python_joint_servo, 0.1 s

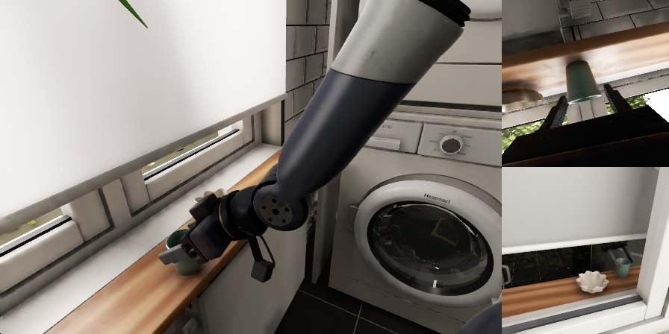R joints -54 50 101 0 -26 0, 402 467 60, 48 66 -58, -81 59 0, 70. Torso joints 396. Camera 20 419 372, 88 -18 -44, -23 -97 -5
arm.servo_j([-0.939, 0.870, 1.766, 0.004, -0.450, -0.006])
arm.gripper.move(0.070)
torso.move(0.396)

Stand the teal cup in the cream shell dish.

arm.servo_j([-0.938, 0.872, 1.766, 0.002, -0.450, -0.005])
arm.gripper.move(0.053)
